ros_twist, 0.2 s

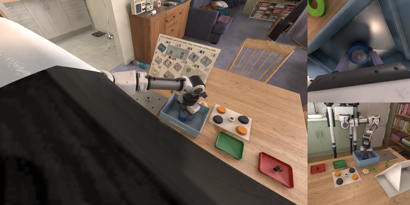R 616 135 38, 0 0 -100, -31 -95 0, 55. Base. Camera 230 47 588, 49 39 -78, 62 -78 0

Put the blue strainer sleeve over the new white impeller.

twist: {linear: {x: -0.001, y: -0.001, z: -0.006}, angular: {x: 0.00, y: 0.00, z: 0.00}}
gripper: {position: 0.076}
cmd_vel: {linear: {x: 0.000, y: 0.000}, angular: {z: 0.00}}
